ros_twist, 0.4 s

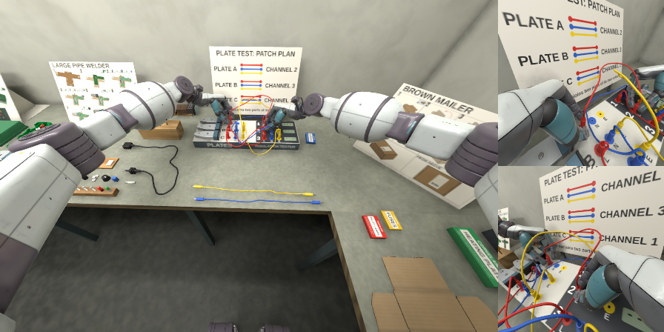R 880 -52 848, -19 63 -75, 97 25 -3, 0, tips 21 45 153, 25 70 154, 9 56 79. L 937 133 848, -25 -54 -81, -92 40 1, 7, tips 22 -38 154, 23 -77 155, 9 -54 93. Base. Camera 222 3 1353, 63 3 -78, 4 -100 0

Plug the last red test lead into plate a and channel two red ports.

right_twist: {linear: {x: 0.000, y: 0.000, z: 0.000}, angular: {x: 0.00, y: 0.00, z: 0.00}}
right_gripper: {position: 0.000}
right_thumb: {thumb_x: 0.000, thumb_y: 0.000, thumb_z: 0.000}
right_index: {index_x: 0.000, index_y: 0.000, index_z: 0.000}
right_middle: {middle_x: 0.000, middle_y: 0.000, middle_z: 0.000}
left_twist: {linear: {x: -0.002, y: 0.000, z: 0.021}, angular: {x: 0.00, y: 0.00, z: 0.00}}
left_gripper: {position: 0.007}
left_thumb: {thumb_x: 0.000, thumb_y: 0.000, thumb_z: 0.000}
left_index: {index_x: 0.000, index_y: 0.000, index_z: 0.000}
left_middle: {middle_x: 0.000, middle_y: 0.000, middle_z: 0.000}
cmd_vel: {linear: {x: 0.000, y: 0.000}, angular: {z: 0.000}}
